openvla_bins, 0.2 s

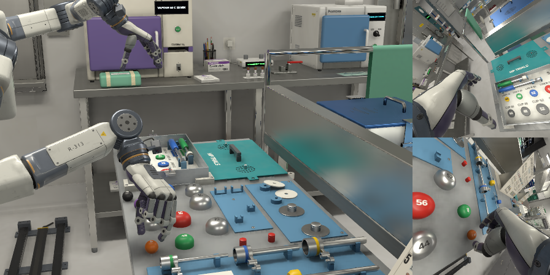R -111 193 1027, -17 99 0, 85 14 -50, 22, tips 15 21 124, 15 72 125, 7 44 74, -10 40 66, -21 39 60. L -202 -225 1552, 1 96 29, -88 14 -45, 96, tips 15 12 123, 21 -106 124, 4 -106 125, -13 -107 122, -28 -104 102. Base. Camera 526, -1 -96 -29

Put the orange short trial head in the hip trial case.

128 136 131 127 129 128 57 128 128 128 128 128 128 128 128 128 128 128 128 128 128 128 128 128 128 128 128 128 255 128 128 128 128 128 128 128 128 128 128 128 128 128 128 128 128 128 128
